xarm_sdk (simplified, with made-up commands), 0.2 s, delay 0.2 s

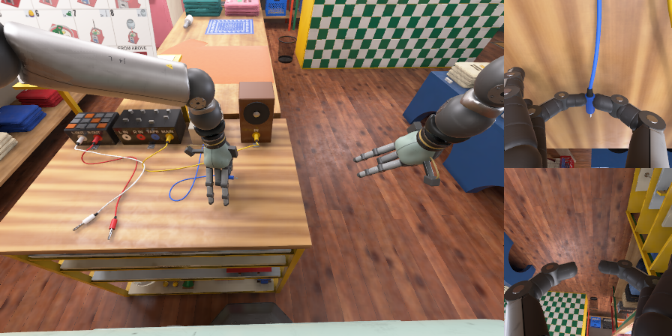R 503 -417 100, 31 -12 -94, 1 99 -12, 25, tips 0 -22 128, 23 102 129, 0 20 131, -23 102 129. L 520 66 28, -8 -12 -99, 97 -24 -5, 6, tips 0 15 128, 23 -85 142, 0 -9 130, -23 -84 142. Base. Camera 131 -3 543, 64 -1 -77, -2 -100 0
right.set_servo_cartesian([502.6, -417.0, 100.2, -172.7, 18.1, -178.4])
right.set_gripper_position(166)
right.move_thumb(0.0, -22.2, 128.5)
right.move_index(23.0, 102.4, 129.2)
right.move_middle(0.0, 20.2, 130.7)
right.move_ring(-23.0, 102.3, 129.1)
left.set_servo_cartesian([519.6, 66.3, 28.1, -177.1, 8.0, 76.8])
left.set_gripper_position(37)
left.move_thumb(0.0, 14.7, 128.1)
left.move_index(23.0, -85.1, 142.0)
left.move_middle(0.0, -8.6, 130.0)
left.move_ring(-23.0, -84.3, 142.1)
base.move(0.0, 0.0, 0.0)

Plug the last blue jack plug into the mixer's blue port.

right.set_servo_cartesian([502.7, -417.1, 99.9, -172.6, 18.0, -178.4])
right.move_thumb(0.0, -22.6, 128.9)
right.move_index(23.0, 102.0, 129.3)
right.move_middle(0.0, 20.5, 130.9)
left.set_servo_cartesian([520.8, 66.4, 29.2, -177.5, 7.8, 77.7])
left.set_gripper_position(0)
left.move_thumb(0.0, 5.7, 123.1)
left.move_index(23.0, -82.6, 142.9)
left.move_middle(0.0, 5.4, 121.0)
left.move_ring(-23.0, -79.6, 144.1)
base.move(0.1, -0.1, 0.0)
